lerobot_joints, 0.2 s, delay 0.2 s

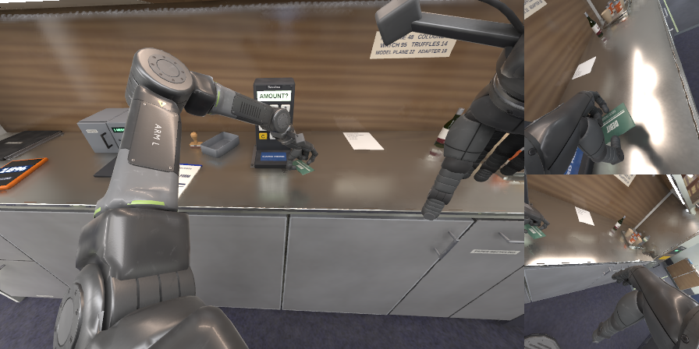R joints 130 9 -80 99 -87 100 -90, 365 58 307, 0 0 -100, 100 0 0, 96, tips 15 -12 123, 21 106 124, 4 106 125, -13 107 122, -28 104 102. L joints -40 131 15 85 136 -26 -14, 555 415 67, 0 -1 -100, -97 23 0, 30, tips 16 -17 107, 16 -79 108, 6 -45 64, -10 -42 57, -22 -42 52. Torso joints 295. Camera 70 68 471, 53 61 -60, 74 -67 -3
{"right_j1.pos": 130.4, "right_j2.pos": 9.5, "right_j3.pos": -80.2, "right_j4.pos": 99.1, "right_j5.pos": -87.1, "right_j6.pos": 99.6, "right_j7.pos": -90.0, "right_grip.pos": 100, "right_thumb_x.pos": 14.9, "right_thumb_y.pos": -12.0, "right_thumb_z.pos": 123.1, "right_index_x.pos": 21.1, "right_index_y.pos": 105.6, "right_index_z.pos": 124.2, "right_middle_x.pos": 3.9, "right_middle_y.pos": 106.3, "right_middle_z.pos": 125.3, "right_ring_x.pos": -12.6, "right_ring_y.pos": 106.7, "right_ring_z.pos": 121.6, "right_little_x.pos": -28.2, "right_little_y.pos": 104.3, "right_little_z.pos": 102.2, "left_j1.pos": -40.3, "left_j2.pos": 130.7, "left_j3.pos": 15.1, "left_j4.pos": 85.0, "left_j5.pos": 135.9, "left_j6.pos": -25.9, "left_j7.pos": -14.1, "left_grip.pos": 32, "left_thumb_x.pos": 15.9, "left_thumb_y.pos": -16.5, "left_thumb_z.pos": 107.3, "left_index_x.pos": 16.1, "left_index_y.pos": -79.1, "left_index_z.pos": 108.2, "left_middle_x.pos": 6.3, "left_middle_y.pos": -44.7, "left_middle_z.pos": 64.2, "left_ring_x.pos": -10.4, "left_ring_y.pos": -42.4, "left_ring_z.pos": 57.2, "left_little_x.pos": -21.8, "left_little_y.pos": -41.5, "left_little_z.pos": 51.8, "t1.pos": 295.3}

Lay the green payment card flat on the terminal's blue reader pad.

{"right_j1.pos": 130.4, "right_j2.pos": 9.5, "right_j3.pos": -80.3, "right_j4.pos": 99.2, "right_j5.pos": -87.1, "right_j6.pos": 99.6, "right_j7.pos": -90.0, "right_grip.pos": 100, "right_thumb_x.pos": 14.9, "right_thumb_y.pos": -12.0, "right_thumb_z.pos": 123.1, "right_index_x.pos": 21.1, "right_index_y.pos": 105.6, "right_index_z.pos": 124.3, "right_middle_x.pos": 3.9, "right_middle_y.pos": 106.3, "right_middle_z.pos": 125.3, "right_ring_x.pos": -12.6, "right_ring_y.pos": 106.7, "right_ring_z.pos": 121.6, "right_little_x.pos": -28.2, "right_little_y.pos": 104.3, "right_little_z.pos": 102.2, "left_j1.pos": -38.4, "left_j2.pos": 139.7, "left_j3.pos": 0.1, "left_j4.pos": 84.5, "left_j5.pos": 122.4, "left_j6.pos": -18.3, "left_j7.pos": 26.9, "left_grip.pos": 16, "left_thumb_x.pos": 15.7, "left_thumb_y.pos": -19.7, "left_thumb_z.pos": 106.3, "left_index_x.pos": 15.8, "left_index_y.pos": -74.4, "left_index_z.pos": 106.8, "left_middle_x.pos": 6.3, "left_middle_y.pos": -44.8, "left_middle_z.pos": 64.2, "left_ring_x.pos": -10.6, "left_ring_y.pos": -42.6, "left_ring_z.pos": 57.1, "left_little_x.pos": -21.4, "left_little_y.pos": -41.5, "left_little_z.pos": 51.7, "t1.pos": 295.8}
